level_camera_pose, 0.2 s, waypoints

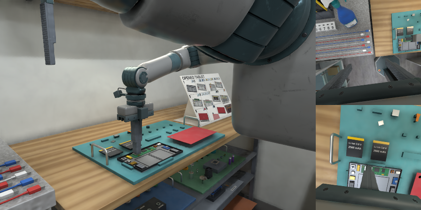R -74 311 734, 0 100 0, 68 0 73, 0. L -270 -3 411, 0 100 0, 66 0 75, 128. Base. Camera 345, 0 20 98, 100 0 0
R482578434500600500568500573000 L432499353500600500566500575128 B500500500

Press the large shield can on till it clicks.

R478574438500600500579500561020
